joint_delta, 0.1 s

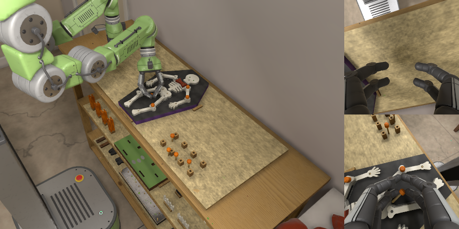R joints -20 1 60 32 93 152 -22, 467 -150 69, -23 -47 -85, -89 45 0, 0, tips 18 -7 145, 18 6 145, -18 15 146, -18 -13 147. L joints -9 -8 46 78 113 156 15, 479 139 102, 0 0 -100, 29 96 0, 50, tips 19 33 132, 18 -33 132, -18 -33 132, -18 33 132. Torso joints 792. Base. Camera -20 -911 893, 42 55 -72, 80 -60 2

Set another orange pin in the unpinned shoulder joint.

R500498508496496504496501t500502499i500498499m500494498r500506498 L500500500500500500500501t500500501i500500500r500500500 B500500500
